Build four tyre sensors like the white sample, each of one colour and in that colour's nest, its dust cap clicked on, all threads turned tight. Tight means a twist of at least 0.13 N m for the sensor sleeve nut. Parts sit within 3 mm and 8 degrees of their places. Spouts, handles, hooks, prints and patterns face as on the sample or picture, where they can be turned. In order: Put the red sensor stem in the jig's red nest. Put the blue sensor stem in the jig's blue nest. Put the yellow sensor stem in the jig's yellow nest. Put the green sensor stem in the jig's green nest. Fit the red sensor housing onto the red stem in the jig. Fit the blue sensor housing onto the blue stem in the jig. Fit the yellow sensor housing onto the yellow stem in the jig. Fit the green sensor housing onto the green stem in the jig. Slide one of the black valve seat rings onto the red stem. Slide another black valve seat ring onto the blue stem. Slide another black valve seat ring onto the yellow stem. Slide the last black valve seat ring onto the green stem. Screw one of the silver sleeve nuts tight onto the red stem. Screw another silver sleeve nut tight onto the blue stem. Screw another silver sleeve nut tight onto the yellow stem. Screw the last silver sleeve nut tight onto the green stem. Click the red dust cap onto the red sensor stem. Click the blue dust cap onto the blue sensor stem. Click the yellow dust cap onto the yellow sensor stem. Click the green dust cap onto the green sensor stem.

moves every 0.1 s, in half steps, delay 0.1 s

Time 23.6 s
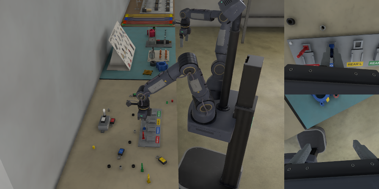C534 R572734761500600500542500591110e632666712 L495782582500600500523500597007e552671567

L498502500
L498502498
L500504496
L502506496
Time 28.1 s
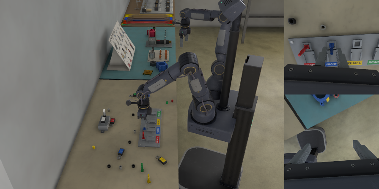C534 R572734761500600500542500591110e633666712 L495779582501600500522500598025e553671567

L505438444500480500500
L505460414500474500500
L506480395500472500500
L506494390500472500500
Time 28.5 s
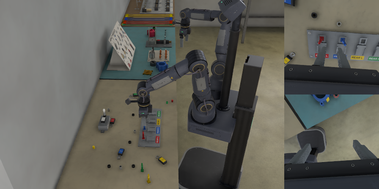C534 R572734761500600500542500591110e632666712 L496768566500600500505500600029e562668566

L506500388500470500500
L506502390500472500500
L508502387498472500500
L508500387498472500500
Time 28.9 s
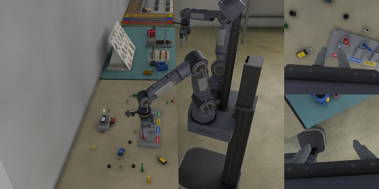C534 R572734761500600500542500591110e632666712 L497768546500600501487499599029e561668565

L506500390500472500500
L506502388500470500500
L506502390498470500500
L508502387498470500500e468528464
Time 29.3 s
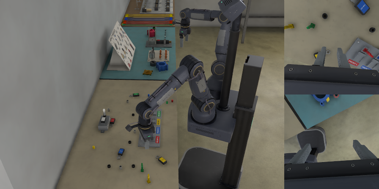C534 R572734761500600500542500591110e632666712 L498769523500600501466499594029e555672562

L508502387500472500500
L508504391500472500500
L506510397498472500500
L505516408498472500500
